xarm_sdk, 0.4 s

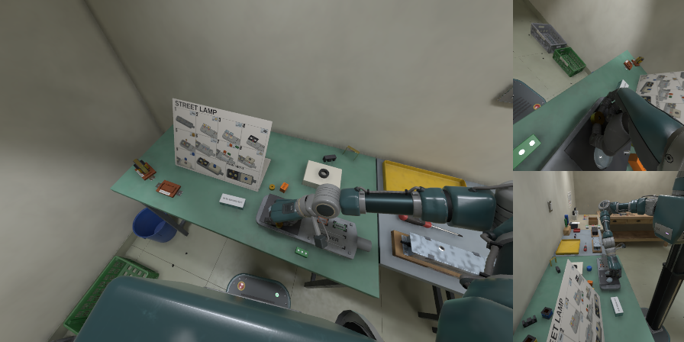R 334 -27 896, 3 2 -100, -10 99 2, 9, tips 17 30 107, 18 64 109, 6 45 69, -10 42 62, -21 41 56. Base. Camera 124 11 1510, 56 12 -82, 20 -98 0
arm.set_servo_cartesian([333.7, -26.9, 895.8, 179.0, 1.6, -174.0])
arm.set_gripper_position(81)
arm.move_thumb(17.0, 30.3, 107.0)
arm.move_index(18.2, 64.2, 109.3)
arm.move_middle(6.4, 44.9, 69.1)
arm.move_ring(-9.8, 41.8, 62.1)
arm.move_little(-21.1, 40.5, 55.7)
base.move(0.0, 0.0, 0.0)

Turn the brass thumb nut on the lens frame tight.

arm.set_servo_cartesian([332.8, -26.7, 896.0, 179.0, 1.6, -174.0])
arm.set_gripper_position(130)
arm.move_thumb(13.2, 26.5, 106.8)
arm.move_index(20.8, 68.2, 108.8)
arm.move_middle(6.4, 44.9, 68.3)
arm.move_ring(-9.8, 41.8, 61.2)
arm.move_little(-20.8, 40.6, 55.8)
base.move(0.0, 0.2, 0.0)
